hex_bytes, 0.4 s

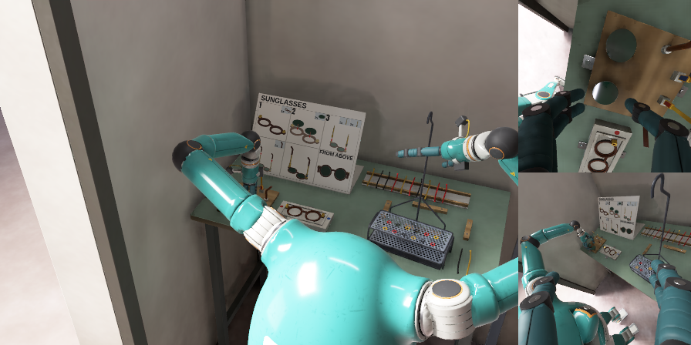R 389 829 1199, -48 58 65, 87 37 32, 126, tips 0 -75 146, 12 74 147, -12 74 147. L -64 1243 1571, 0 100 -1, 18 2 98, 57, tips 0 38 145, 12 -36 147, -12 -36 147. Base. Camera 1312, -2 58 81, 100 3 0

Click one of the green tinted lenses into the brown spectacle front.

80080080080080080000080080080080080080080080080081480D9648057FE7E4A398007D27FC800832800800832800800800800
